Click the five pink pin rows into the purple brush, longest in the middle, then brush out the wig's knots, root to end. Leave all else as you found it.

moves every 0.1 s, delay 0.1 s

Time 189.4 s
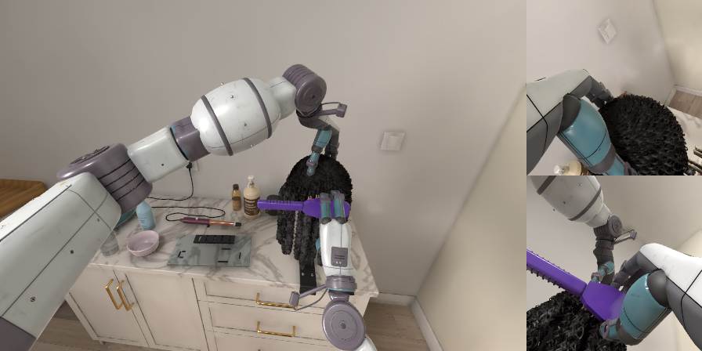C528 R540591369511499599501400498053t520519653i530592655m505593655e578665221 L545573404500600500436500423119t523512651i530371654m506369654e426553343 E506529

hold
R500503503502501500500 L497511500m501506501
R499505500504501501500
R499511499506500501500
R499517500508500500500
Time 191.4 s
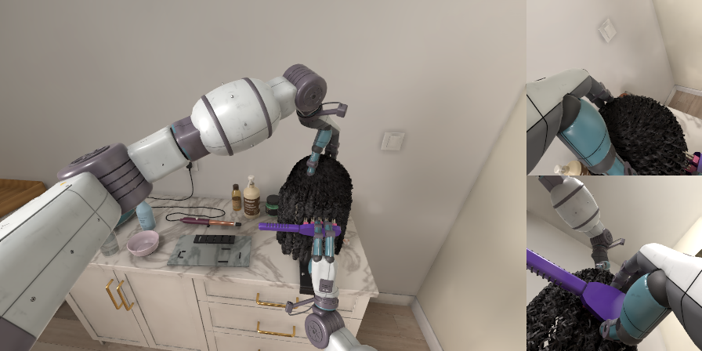C528 R541619376510466594498406466053t520519653i530592655m505593655e592658237 L545573404500600499436499423119t523512651i530371654m506370654e426553343 E506529

R500545502483500502500e494506479
R499552500483500502500e494505479
R499554500484500502500e493505481
R499556499484500502500e492506483
R499555497484500502500e492505482
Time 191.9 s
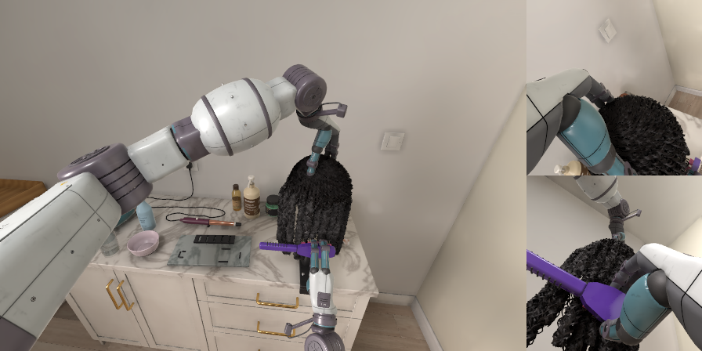C528 R542641378511492599501400491053t520519653i530592655m505593655e589661227 L545573404500600499436500423119t523512651i530371654m506370654e426553343 E506529

R498550488484500502500e492505474 Lm501507500
R497541477485500502500e494504465
R495519463490501501500e499502458 L497511500500498501500
R494491458497501500500 L497511499500496501500i499516503
R495466469502501500500 L497511499499495501500t501496501m500505501
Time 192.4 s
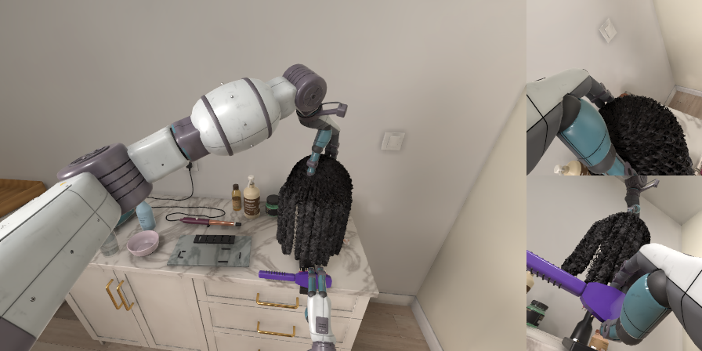C528 R541667368511519597504402519053t520519653i530592655m505593655e587663212 L545573404500600500437500422119t523513651i530372654m506371654e426553343 E506529

R496452486504501499500 L497511500499493500500
R496444498505502499500e496501496 L497511500500492500500
R496443500505502499500 L496511500500492501500
R497444500505502500500 L497511499499492501500i497516504m500505502
R496444500506502500500 L497511499500492500500m499505502
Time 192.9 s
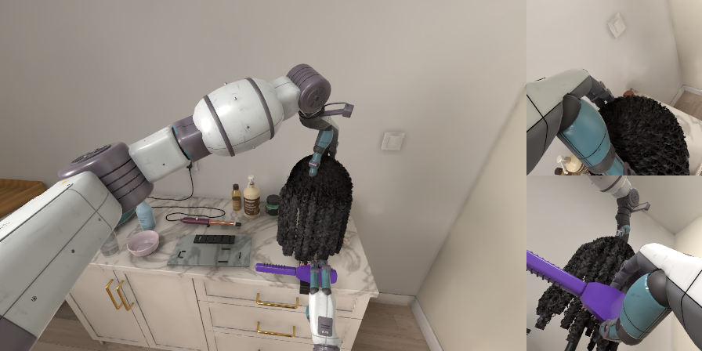C528 R538646360514515598504401514053t520519653i530592655m505593655e585663203 L545573404500600500444500417119t521513651i531372654m506370654e427552343 E506529

R496443501506502499500e488504508 L497511499500494500500
R496443501505502499500e488504510 L496511500499495501500i497516503
R497443501505502499500 L497511500m500505501
R497444500505502499500
R496444501505501499500 Lt502496501
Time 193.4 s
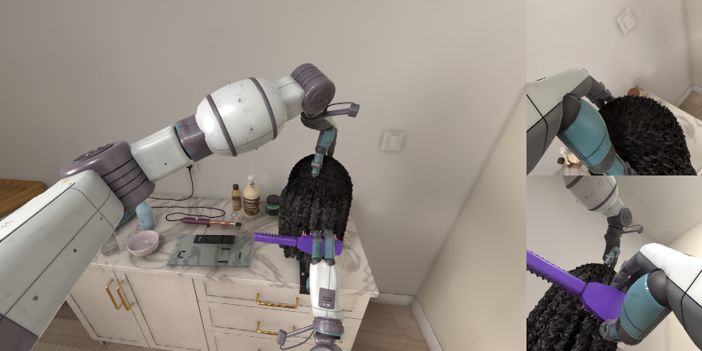C528 R537616360518506598503400506053t520519653i530592655m505593655e577665207 L545573404501600500452500412119t522513651i530372654m506370655e428552343 E506529

R496447504505501500500e489503524
R500464515504501500500e507498535
R504483527e512496537
R504497527
R502500519501500500500
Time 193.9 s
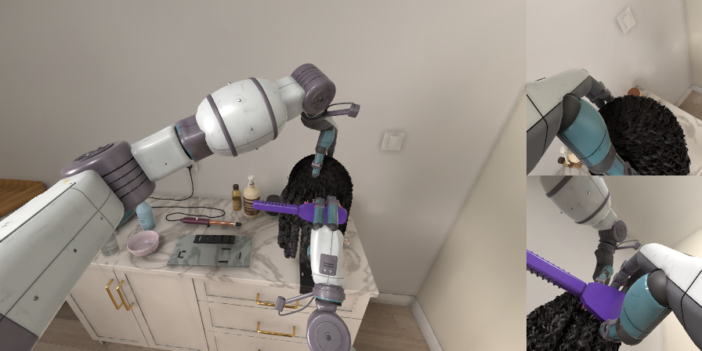C528 R537592366520499598502400499053t520519653i530592655m505593655e573666220 L545573404500600500452500412119t523512651i530372654m506370655e428552343 E506529

R501502509
Lm500504501
hold
Rt508551484m501479493 Lm500505501
Lm500505501
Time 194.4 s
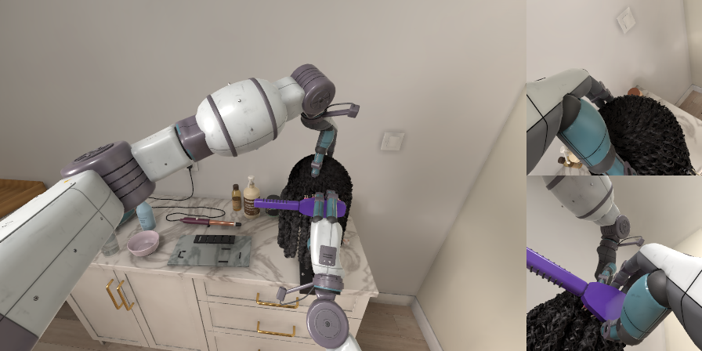C528 R538591370520499598502400498053t519519653i530592655m505594655e573666224 L545573404500600500452500412119t522512651i530371653m506369655e428552343 E506529

R500502506 Lm500505500
R499504503502502501500
R498506500504503501500
R498511500506502500500
R499517501507501499500 Lm500505501
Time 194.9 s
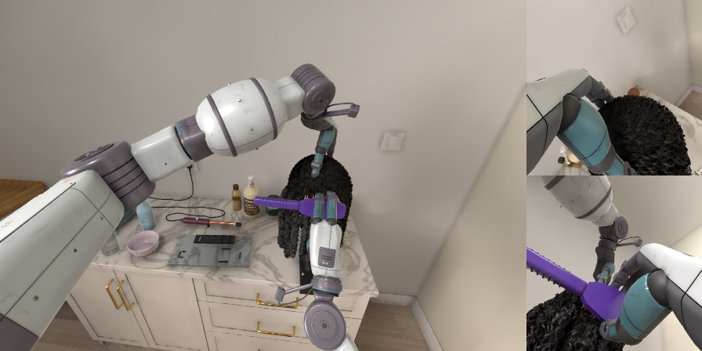C528 R538592369521496598503400496053t521519653i530592655m506593655e574666224 L545573404500600500452500412119t522512651i530371654m506370654e428552343 E506529

R499519502508501499500
R499517502509500498500
R499515503509500498500
R500513503509500498500
R499512503508500498500 Li498516504
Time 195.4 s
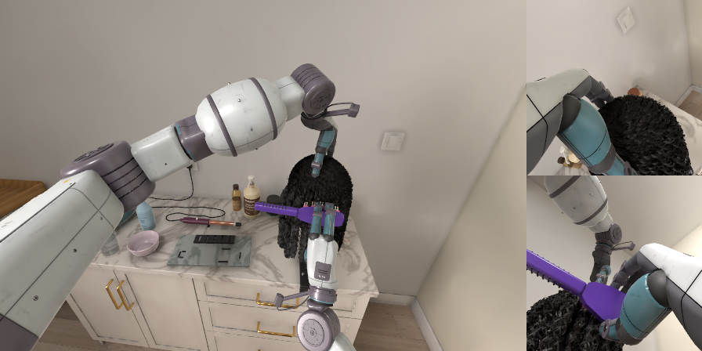C528 R537599369522482596500402481053t521519653i530592655m506593655e584662227 L545573404500600500452500412119t523512651i530371654m506370654e428552343 E506529

R499513503508500498500
R500514505508500498500
R500516508508500499500
R501519512507500499500
R502522515506500499500
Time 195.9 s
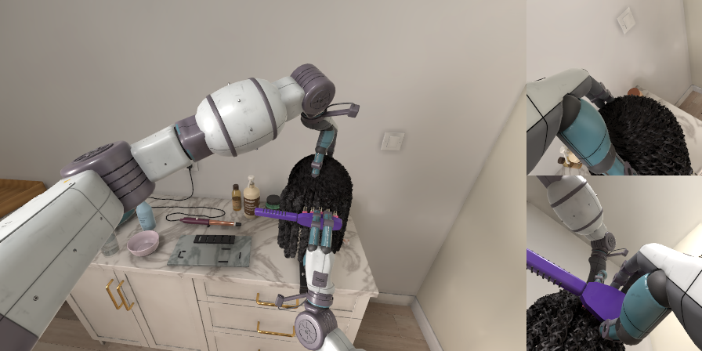C528 R538605370521466592497406466053t521519653i530592655m506593655e588660234 L545573404500600500452500412119t523512651i530371654m506370654e428552343 E506529

R502525515502500499500e499498514 Lm500505502
R501528514498500500500e497499508 Le497501500
R501530513493500501500e495502499
R501530511490500502500e493504492
R501533508486500503500e493506485
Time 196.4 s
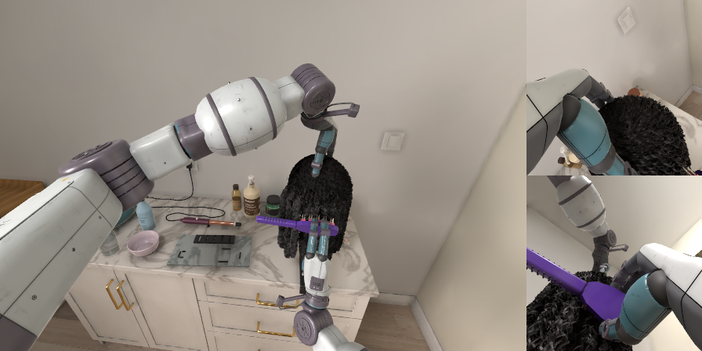C528 R539617376520464591496407464053t521519653i530592655m506593655e587659239 L545573404501600500452500412119t523512651i530372654m506370655e427551343 E506529

R501537505484500504500e493507480
R500543502484500504500e492507479 Li499516503m500504500
R499549499485500503500e491506479
R498552499485500503500e491506481
R498553499485500503500e490505482 Lt501496501
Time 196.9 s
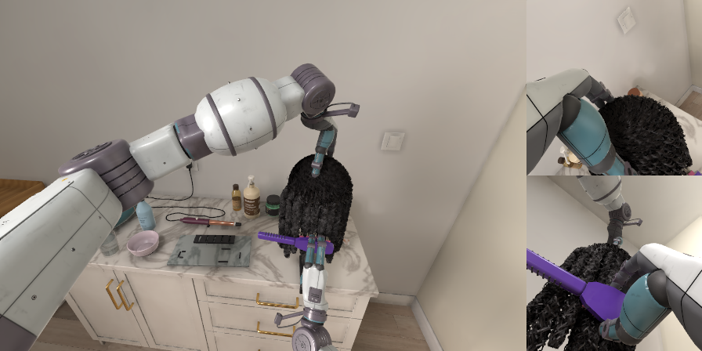C528 R540639378522489597502401489053t521519653i530592655m506593655e583662230 L545573404500600500452500412119t523512651i530372654m506370654e427551343 E506529

R498553497485500503500e490505482
R498549492485500503500e491504479 Li498516504
R495538478486500503500e493504468 L497511499499498501500
R492523465489500502500e495503459 L497511499499496501500t500496501
R491497461495501501500t505553483i499465489m501479494e498502460 L497511499499494501500
